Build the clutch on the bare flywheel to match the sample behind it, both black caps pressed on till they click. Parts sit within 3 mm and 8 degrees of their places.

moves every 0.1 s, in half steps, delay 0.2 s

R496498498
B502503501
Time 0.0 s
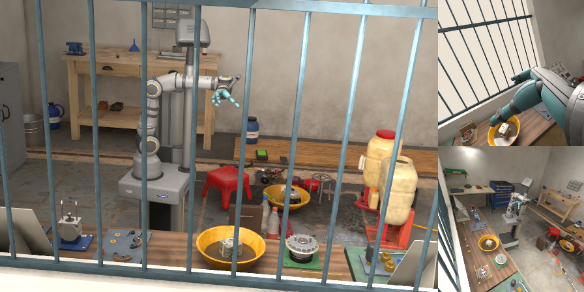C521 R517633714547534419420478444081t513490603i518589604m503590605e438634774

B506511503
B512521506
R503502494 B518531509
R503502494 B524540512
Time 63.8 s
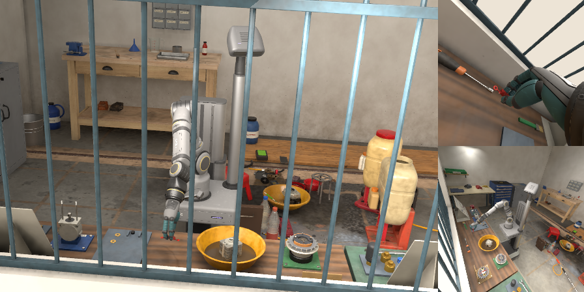C521 R475714599498598481477481405007t513529605i518548605m504548605e474640705

R604500494498454504500e477514481
R603500497498454504500
R602498501500454503500
R602498504500454503500
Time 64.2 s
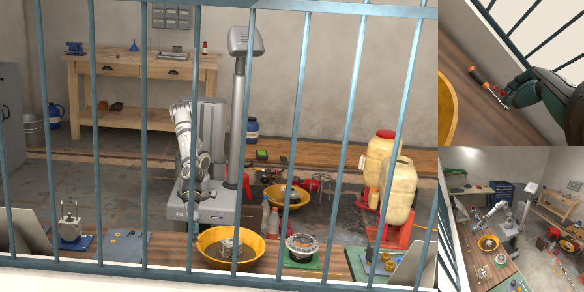C521 R496714598501598479509479403007t513529605i518548605m504548605e472642702

R600498508501454504500
R601498512501454504500
R601500515504454504500
R601500518504454504500
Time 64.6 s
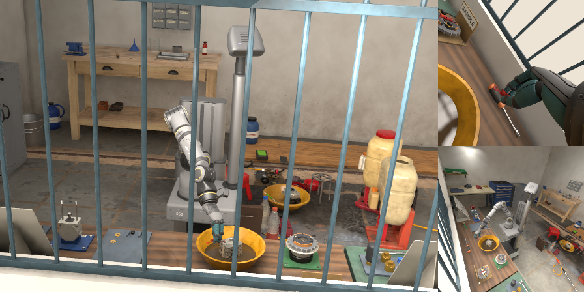C521 R512714598503598480533480408007t513529605i518548605m504548605e468646698

R600500522504454504500
R599500528504454504500
R598498529504454504500e499550449
R598498532505454506500
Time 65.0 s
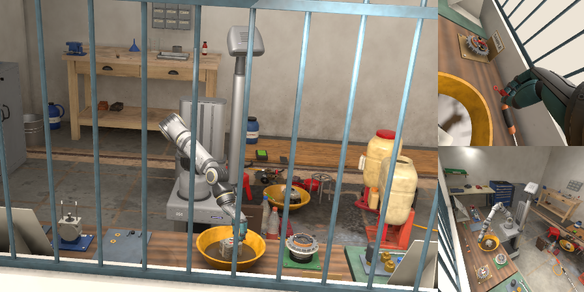C521 R532714602505599484561484422007t513529605i518548605m504548605e466654688

R596498536507454504500
R598500540508454506500
R596500542507454504500
R595500546508454506500
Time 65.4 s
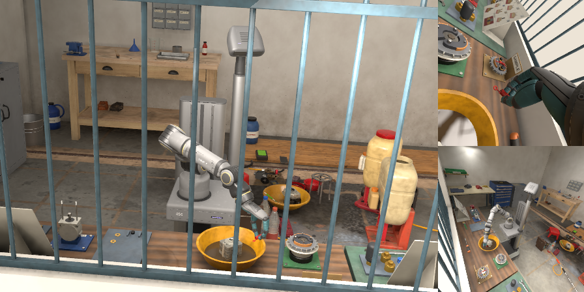C521 R550714609506599489580489442007t513529605i518548605m504548605e469662679

R596498550507454504500
R594500554507456507500t502512496m500495497
R594502557507456507500
R595512562507460504500
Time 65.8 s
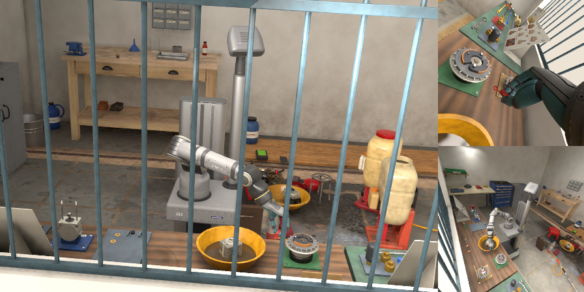C521 R565714616504600494593494463007t513529605i518548605m504548605e476667674

R594524563507464504500
R573538552504476502500e556532486
R551544537501486501500e536526491
R523538519e514520492
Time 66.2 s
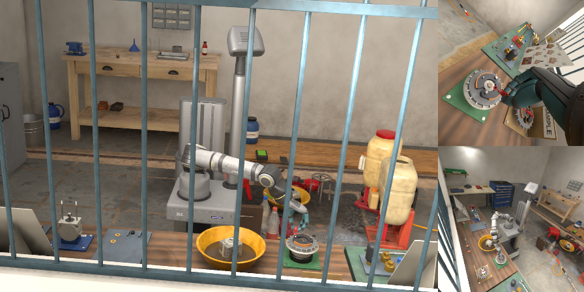C521 R584717628501600500599499490007t513528605i518548605m503548605e492674670

R508526509
hold
R497504500
hold
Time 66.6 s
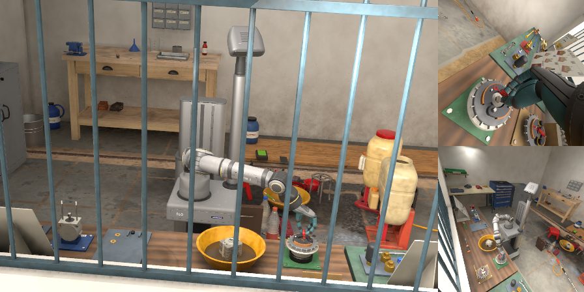C521 R589723632500600500600500494007t513528605i518548605m503548605e494676669

Rm500496499
hold
hold
hold
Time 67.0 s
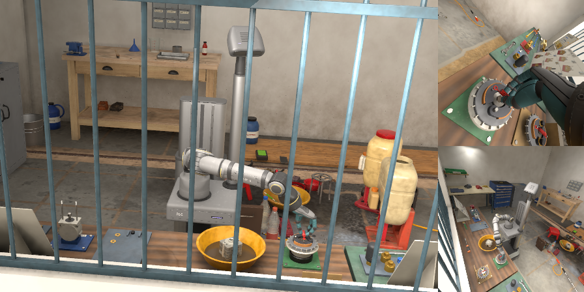C521 R589724632500600500600500493007t513528605i518548605m503548605e494676669

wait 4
R497498500
hold
hold
R497498500503500500500
R497498500508500500500
R497500497511500500500
R496500496513500499500
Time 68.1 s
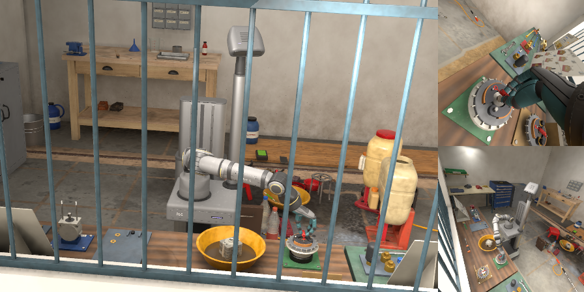C521 R588723632500600500600500493007t513528605i518548605m503548605e493677669

R497502497511500498500
R497504500
R499506499503500500500
R499508501499500501500
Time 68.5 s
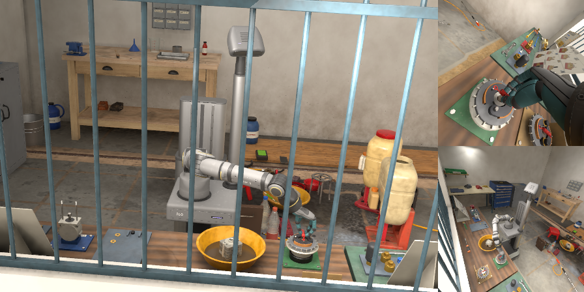C521 R588724631501600508600500493007t513528605i518548605m503548605e495679668

R499508501494500500500
R498508504489500500500
R497506503487500501500
R497506503489500502500
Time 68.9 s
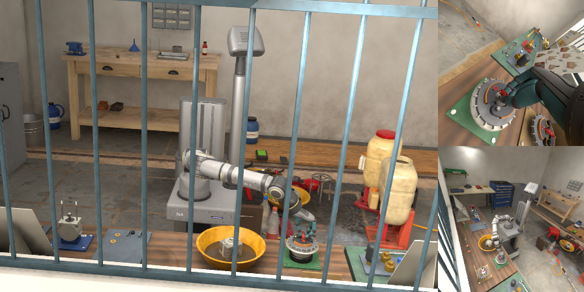C521 R588725631501600507600500493007t513528605i518548605m503548605e494679668

R499506501493500501500
hold
hold
hold
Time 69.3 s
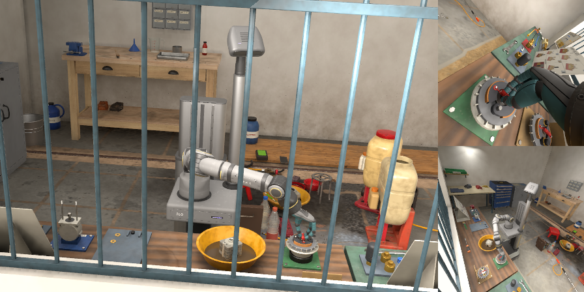C521 R588727632500600500600500493007t513528605i518548605m503548605e494678669

Rt500509497i499494498m501496498
Rt500503499i500498499m500499499
Rt500499500i500501500m500501500
Rt500499500i500502500m500502500
Rt500499500i500502500m500502500
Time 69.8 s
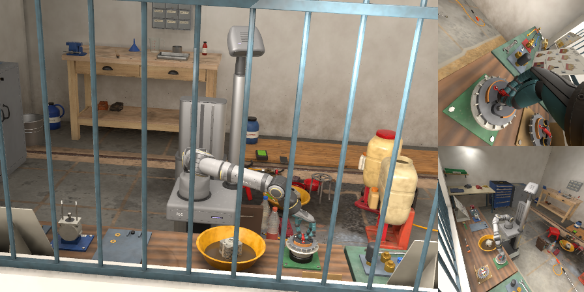C521 R588727632500600500600500493008t513528605i518548605m503548605e494677669

Rt500498500i500502500m500503500
Rt500496500i500504500m500504500
Rt500498500m500504500
hold
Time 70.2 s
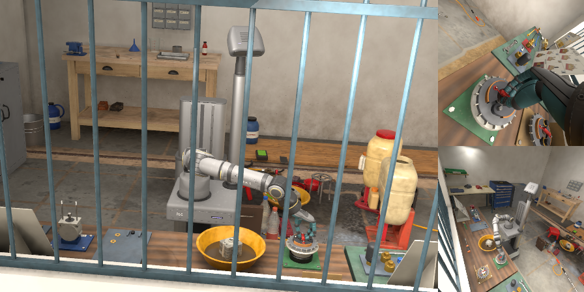C521 R588727632500600500600500493013t513526605i518551605m503551605e494677669

Rm500501500
Ri499501500
hold
R497496500
R497486500
R496474501
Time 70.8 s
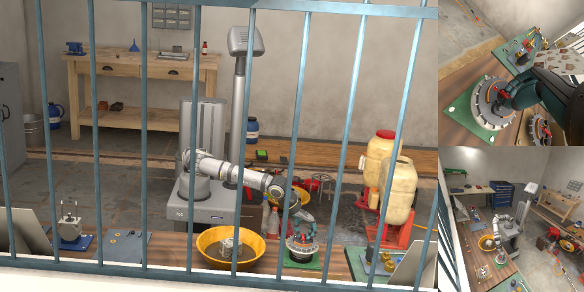C521 R588727632500600500600500493018t513524605i518554605m503554605e494677669

R491460503
R487452504
R484456504
R483466502
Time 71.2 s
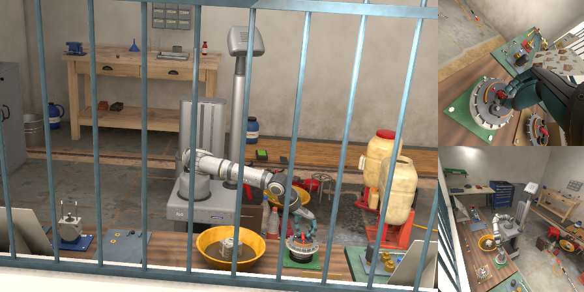C521 R588723632500600500600500493018t513524605i517554605m503554605e493676669

R487482501
hold
hold
hold
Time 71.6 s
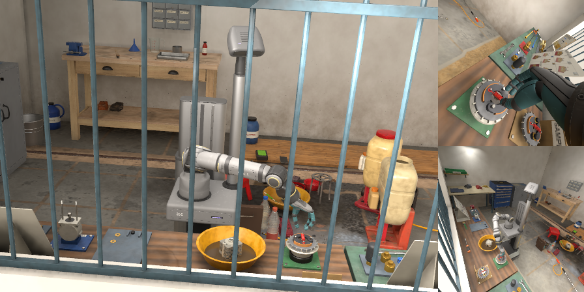C521 R585717632500600500600500493018t513524605i517554605m503554605e491673670

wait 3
Ri500502501m500499500
Rt500492501i500510502m500493495
Rt500480501i498522501m501484480
Rt500471500i496527499m502484467
Rt501474498i496524497m501491466
Rt500483497m501497481
